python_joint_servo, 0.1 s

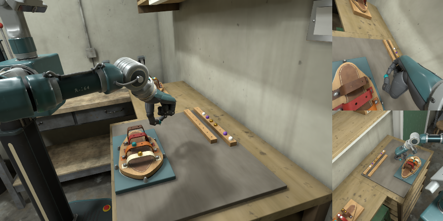R joints 114 65 -111 106 109 -51 -18, 530 -194 105, 2 0 -100, 61 79 1, 2, tips 18 33 107, 18 56 109, 6 45 63, -10 43 57, -22 42 51. Torso joints 613. Base. Camera 560 -780 415, -1 91 -41, 100 -2 -8
arm.servo_j([1.983, 1.141, -1.942, 1.850, 1.898, -0.890, -0.308])
arm.gripper.move(0.002)
arm.move_thumb(0.018, 0.033, 0.107)
arm.move_index(0.018, 0.056, 0.109)
arm.move_middle(0.006, 0.045, 0.063)
arm.move_ring(-0.010, 0.043, 0.057)
arm.move_little(-0.022, 0.042, 0.051)
torso.move(0.613)
base.move(0.000, 0.000, 0.000)

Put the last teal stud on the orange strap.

arm.servo_j([1.990, 1.280, -1.907, 1.885, 1.960, -0.993, -0.463])
arm.gripper.move(0.000)
arm.move_thumb(0.018, 0.039, 0.104)
arm.move_index(0.020, 0.050, 0.105)
arm.move_little(-0.021, 0.042, 0.052)
